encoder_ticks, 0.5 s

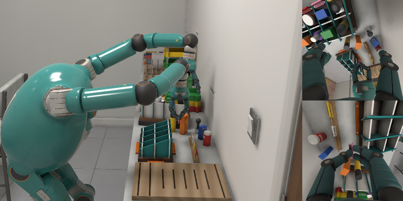R joints 123 36 -71 73 96 -98 -115, 561 1 118, 1 0 -100, -100 0 -1, 0, tips 0 -8 145, 12 6 146, -12 7 146. L joints 137 57 -95 64 -56 95 6, 599 166 202, -8 -16 -98, 86 -51 1, 126, tips 0 75 145, 12 -74 147, -12 -74 146. Torso joints 372. Base. Camera 437 -1618 754, 0 94 -33, 100 1 2
3445,2454,1238,2878,3144,937,737,0,0,-8,145,12,6,146,-12,7,146,3612,2696,966,2776,1411,3124,2112,126,0,75,145,12,-74,147,-12,-74,146,372,0,0,2048

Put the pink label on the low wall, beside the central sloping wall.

3420,2595,1283,3242,3209,937,967,0,0,14,133,12,-12,137,-12,-10,137,3611,2695,966,2776,1410,3124,2112,126,0,75,145,12,-74,146,-12,-74,147,372,0,0,2048
